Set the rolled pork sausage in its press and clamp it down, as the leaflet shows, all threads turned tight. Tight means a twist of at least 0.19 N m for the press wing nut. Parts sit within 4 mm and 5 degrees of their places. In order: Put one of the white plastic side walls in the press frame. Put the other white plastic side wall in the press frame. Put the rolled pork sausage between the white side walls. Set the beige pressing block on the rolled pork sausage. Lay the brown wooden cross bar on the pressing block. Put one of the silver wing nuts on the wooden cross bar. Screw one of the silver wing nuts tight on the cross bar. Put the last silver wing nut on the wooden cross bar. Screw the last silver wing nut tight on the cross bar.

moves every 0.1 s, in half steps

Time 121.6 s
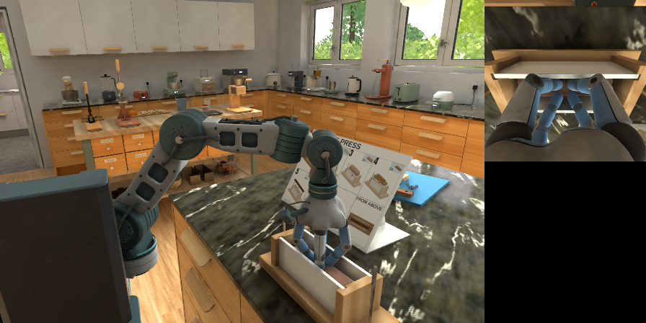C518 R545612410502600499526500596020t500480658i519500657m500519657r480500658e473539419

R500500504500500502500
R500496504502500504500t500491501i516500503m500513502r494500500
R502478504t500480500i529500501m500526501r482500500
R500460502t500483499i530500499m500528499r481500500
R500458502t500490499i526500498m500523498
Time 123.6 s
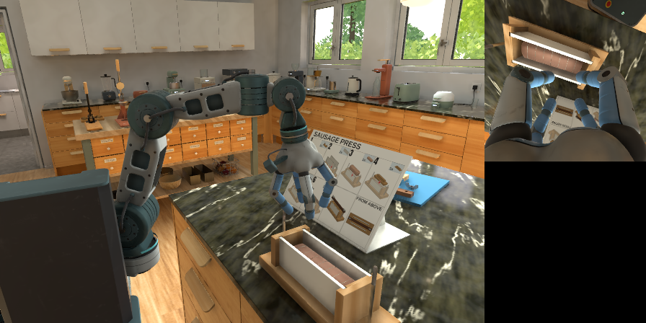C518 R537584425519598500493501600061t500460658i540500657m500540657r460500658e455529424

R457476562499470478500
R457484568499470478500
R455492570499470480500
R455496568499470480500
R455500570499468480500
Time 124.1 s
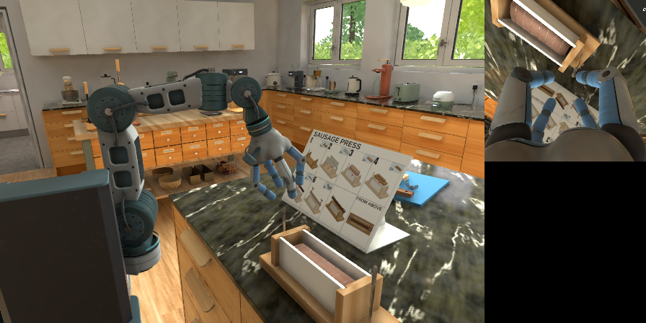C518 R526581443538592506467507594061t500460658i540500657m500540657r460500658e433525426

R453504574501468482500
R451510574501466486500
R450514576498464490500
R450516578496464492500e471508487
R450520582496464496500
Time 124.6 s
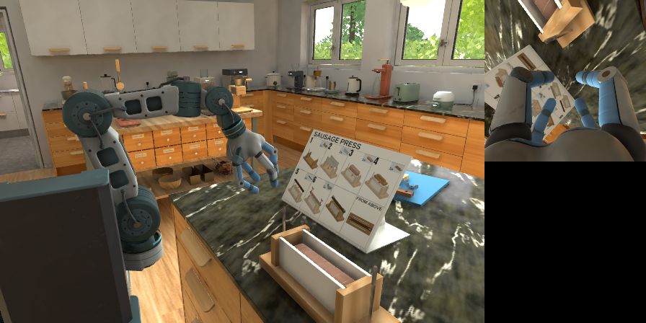C518 R514584463544588518440514579061t500460658i540500657m500540657r460500658e419527424

R450524582496464498500
R450526580496464500500
R448530580494462500500
R450532578494462498500
R452536580496462498500
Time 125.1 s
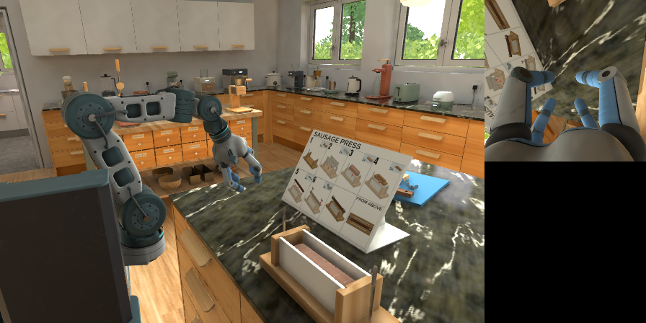C518 R501591485538588527418519554061t500460658i540500657m500540657r460500658e418528424

R452538578496464498500
R452540576496464496500
R453544574496464496500
R455546572496464496500
R463542560496468496500
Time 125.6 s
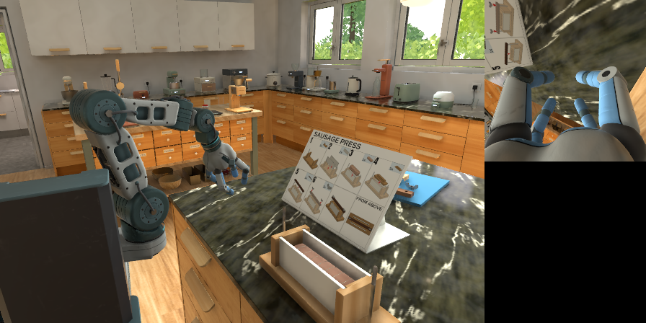C518 R489603505531589535406523524061t500460658i540500657m500540657r460500658e422527429

R472532545498476496500
R483518525500486498500e514496509
R494506510e510498500
hold
R500500500
hold
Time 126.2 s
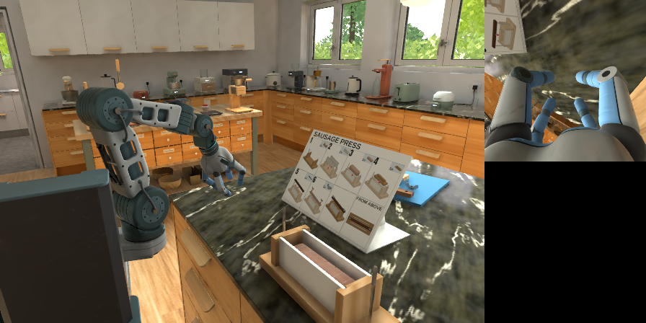C518 R486606510529588537404525515061t500460658i540500657m500540657r460500658e425526431

B501500501
B508500508
B520500522
B534501538
R496502506 B546502551
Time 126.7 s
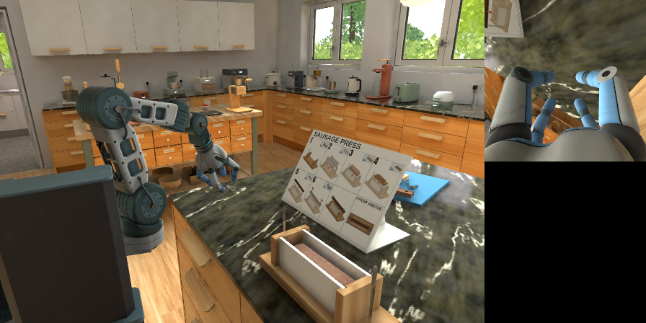C518 R477606522526588539404524510061t500460658i540500657m500540657r460500658e421526440

R496500504 B554503560
B559503564
B559504563
B556503559
B549502550
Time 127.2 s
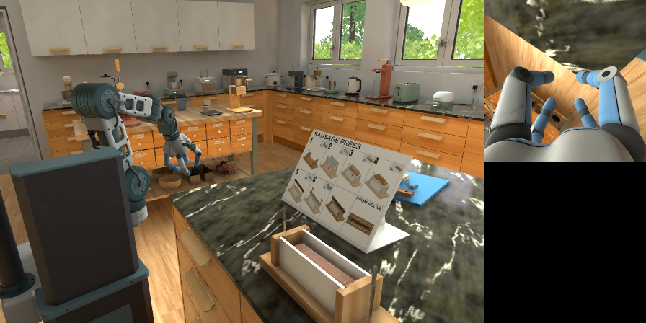C518 R435606565517588544404525487061t500460658i540500657m500540657r460500658e400526472

B538502539
B524501526
B511500509
R506500496 B504500496
B506500491
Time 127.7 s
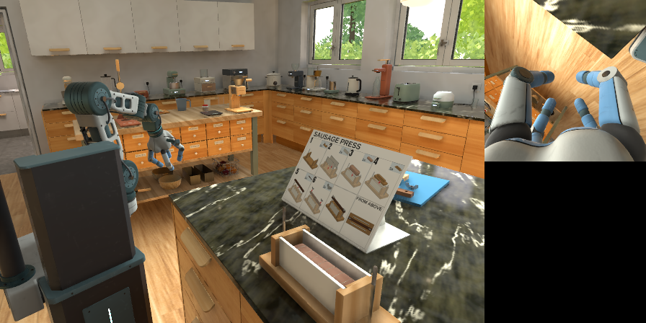C518 R419606578514588545405525480061t500460658i540500657m500540657r460500658e391526483

B511500486
B516500481
B521500475
B525500468
R500500500 B530499462
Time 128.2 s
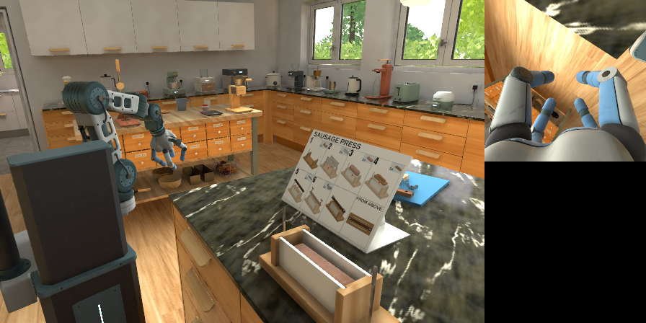C518 R421606581517588544404525487061t500460658i540500657m500540657r460500658e386526488

B534499456
B538499453
B542498448
B547498442
B550497439
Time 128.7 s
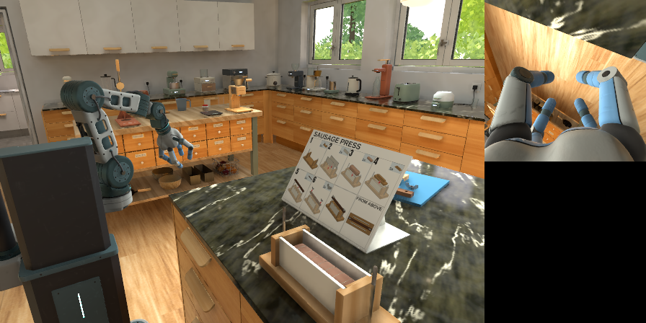C518 R429606586525588540403525505061t500460658i540500657m500540657r460500658e377526501

B553497435
B557496431
B560496429
B562496426
R502500500 B564495423
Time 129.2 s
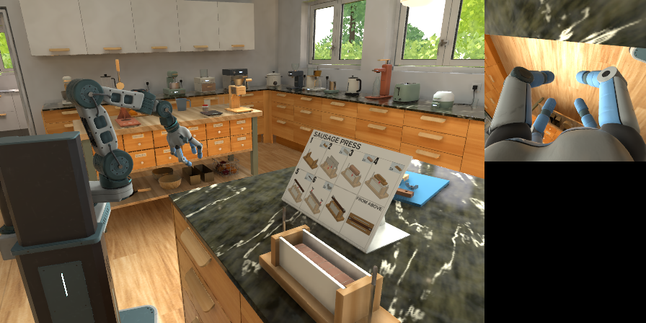C518 R440606592534588532408525530061t500460658i540500657m500540657r460500658e368526524

B566495420
B567495420
R500500500 B568494419
B570494416
B571494417
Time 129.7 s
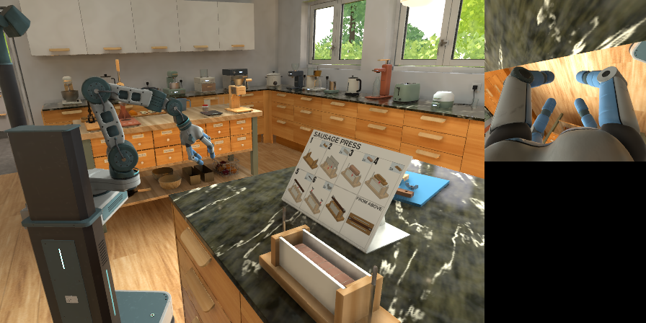C518 R456606593543588520422525557061t500460658i540500657m500540657r460500658e366526551

B571494417
B571494416
B570494417
B570494418
B569494419
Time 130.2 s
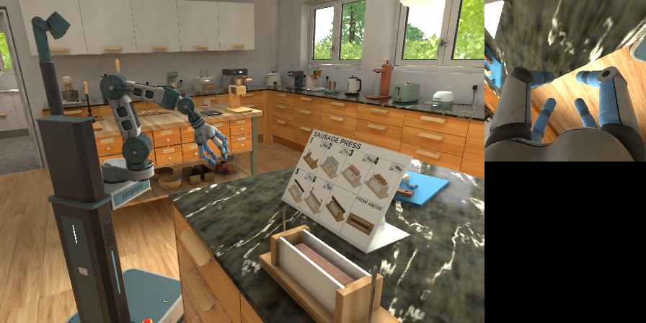C518 R472606591547588505444525579061t500460658i540500657m500540657r460500658e373526580

B568494421
B566494422
B564494425
B561495428
B559495432
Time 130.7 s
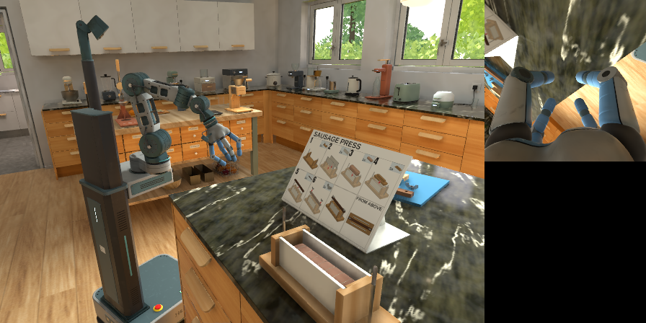C518 R485606584546588491470525592061t500460658i540500657m500540657r460500658e387526603

B557495435
B554496438
B550496444
R500500500 B546497448
B542497453
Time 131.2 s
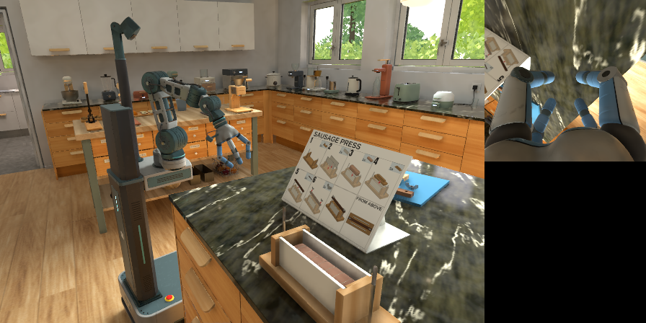C518 R493606575542588480494525597061t500460658i540500657m500540657r460500658e404526618

B539498459
B535498464
B530498469
B526499474
B522499481
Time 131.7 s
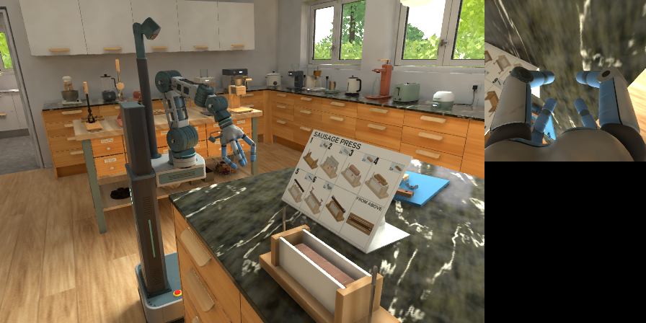C518 R498606569539588474509525596061t500460658i540500657m500540657r460500658e416526625

R502500502 B517499485
B512499489
B507499494
hold
B504499499
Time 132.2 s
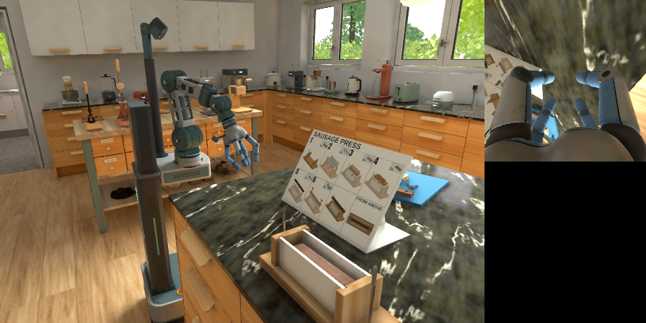C518 R501606569538588472512525596061t500460658i540500657m500540657r460500658e420526627

B511499498
B520499500
B528500506
B535500511
B542501511
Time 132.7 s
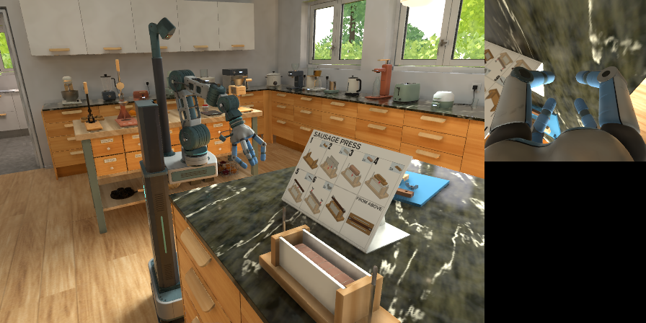C518 R510606572538588472514525596061t500460658i540500657m500540657r460500658e431526632

B549501511
B555501510
B560502509
B564502510
B567502508
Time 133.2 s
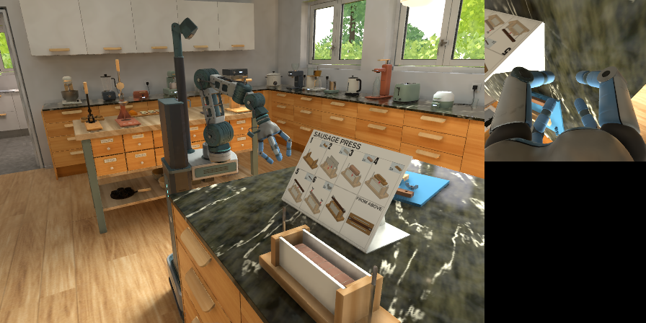C518 R540606586538588473512525596061t500460658i540500657m500540657r460500658e459526644

B569502505
B571502505
B571502504
B570502502
B568502501
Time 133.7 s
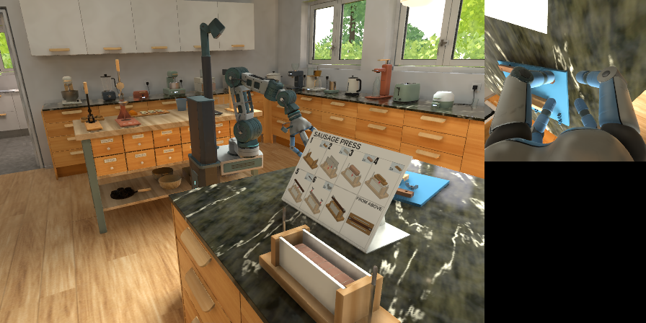C518 R576606604538588473510525596061t500460658i540500657m500540657r460500658e494526661

B565502500
B561501499
B556501498
B551501499
B545501500
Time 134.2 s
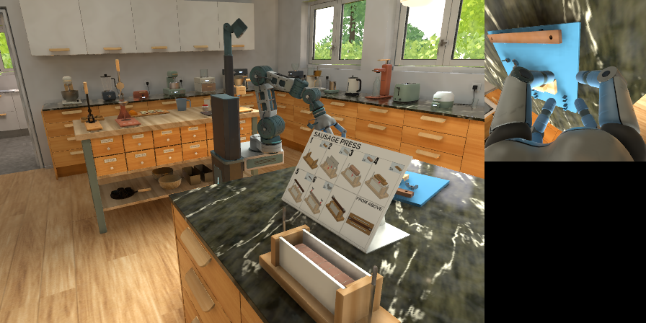C518 R606606619539588473509525596061t500460658i540500657m500540657r460500658e524526675

B538501499
B530501499
B522501498
B514501498
B506501499
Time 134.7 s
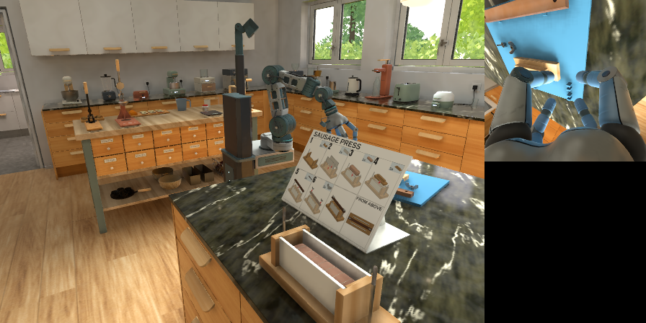C518 R619606626538588473510525596061t500460658i540500657m500540657r460500658e537526682

hold
hold
hold
hold
hold
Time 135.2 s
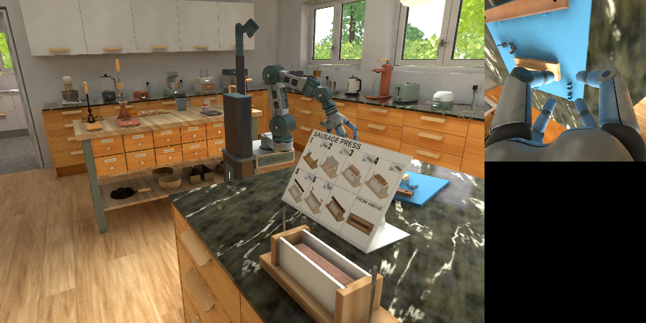C518 R619606626539588473510525596061t500460658i540500657m500540657r460500658e537526682

hold
hold
hold
hold
R512502491500500502500 B500500500
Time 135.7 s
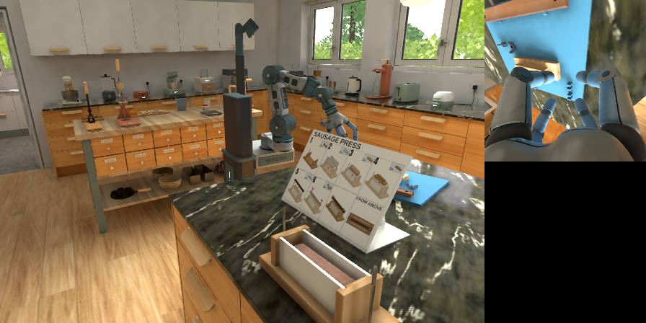C518 R619606626539588474509525596061t500460658i540500657m500540657r460500658e537526682

R529504477500500504500
R552506458502500506500
R569508443502500510500
R579510436501500512500
R583510436501500514500
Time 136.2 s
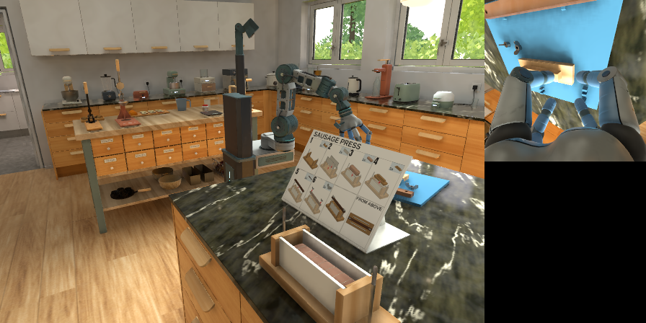C518 R633608614532591475507524597061t500460658i540500657m500540657r460500658e557525671

R581508436501500512500
R575508439502500510500
R558508451500500508500
R540504468
R521500485
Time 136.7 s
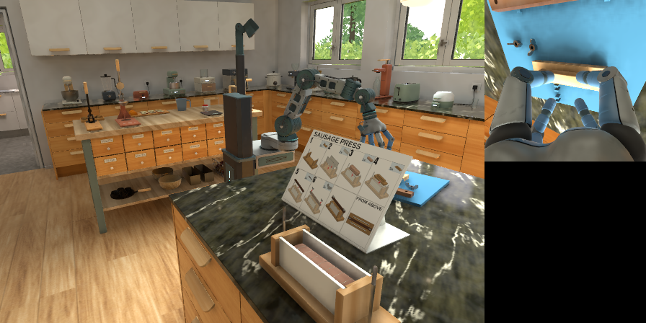C518 R649610600523595477505522597061t500460658i540500657m500540657r460500658e579532659

hold
hold
R500500502500500500500
hold
R500500500
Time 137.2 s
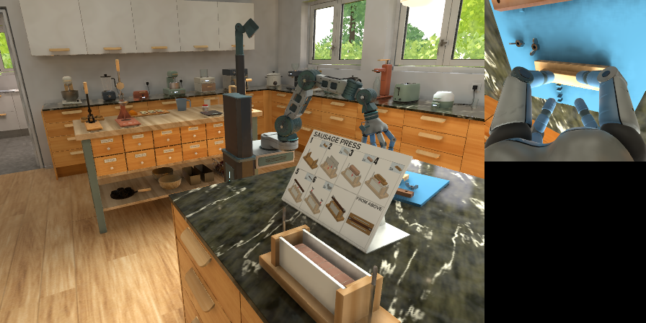C518 R650610600524594477505523597061t500460658i540500657m500540657r460500658e580532659

R502502498502500502500
R504506494506500506500
R510514490511500513500
R515520487519502519500
R515524487523502523500
